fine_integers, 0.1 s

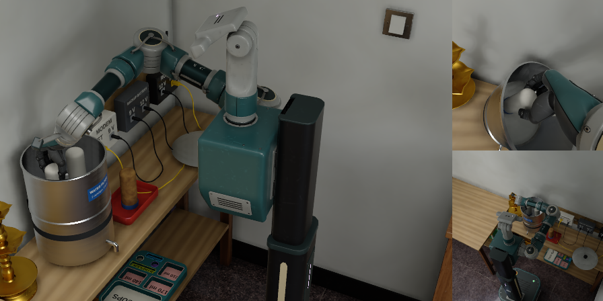R 536 86 280, 0 0 -100, 94 -33 0, 42, tips 13 18 124, 21 74 125, 4 75 125, -12 70 122, -27 72 109. Base. Camera -392 1258 1331, 29 -77 -56, -93 -36 1
53635,8616,28017,-25632,-18098,5,4171,1262,1763,12416,2130,7416,12533,387,7452,12512,-1238,6951,12179,-2748,7186,10941,0,0,0

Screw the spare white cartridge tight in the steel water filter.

53876,8565,27979,-29145,-11699,119,2670,1765,4015,11916,2031,6219,12280,432,6803,12360,-1240,6938,12182,-2737,7255,10940,9,-1,0
